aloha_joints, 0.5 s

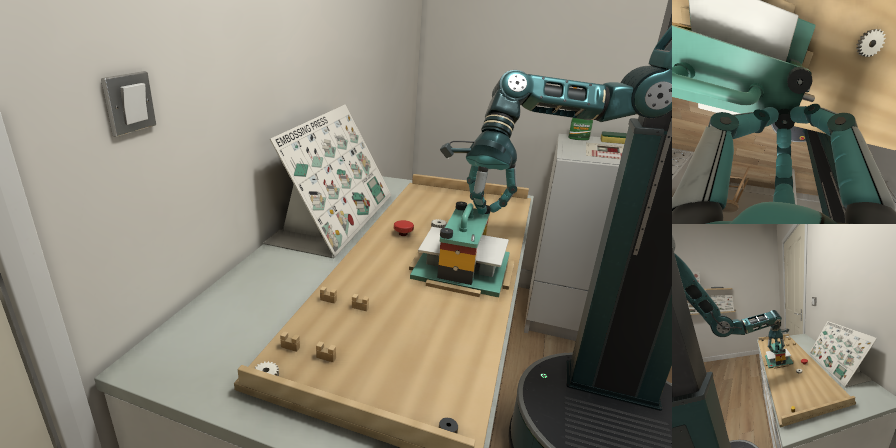R joints 74 19 78 35 -77 119, 263 -410 134, 0 0 -100, -97 25 0, 17, tips 0 -16 151, 15 9 151, -14 8 151. Torso joints 841. Base. Camera 1257 -333 528, -84 -36 -42, -39 92 -1
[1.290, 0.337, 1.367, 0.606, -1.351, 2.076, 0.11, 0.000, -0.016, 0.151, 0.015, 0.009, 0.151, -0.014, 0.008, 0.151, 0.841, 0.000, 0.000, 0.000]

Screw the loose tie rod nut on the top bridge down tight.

[1.290, 0.335, 1.370, 0.602, -1.348, 2.082, 0.17, 0.000, -0.021, 0.150, 0.019, 0.010, 0.151, -0.018, 0.010, 0.150, 0.841, 0.000, 0.000, 0.000]
